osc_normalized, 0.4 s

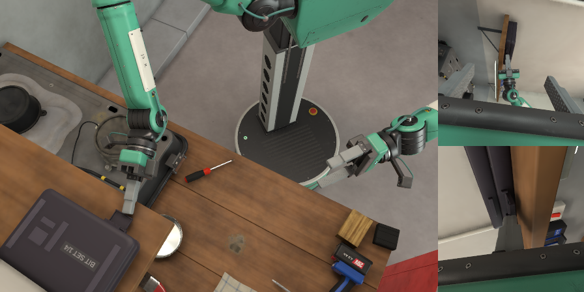R 445 -715 546, 83 -52 -21, -17 11 -98, 0. L 541 -280 547, 6 -100 0, -2 0 100, 110. Camera 732 -558 1321, -41 10 -91, 37 93 -7

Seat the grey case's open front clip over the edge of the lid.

[0.028, -0.027, 0.126, -0.093, -0.129, -0.034, 1.00, 0.003, -0.004, -0.002, 0.000, 0.000, 0.000, -1.00]
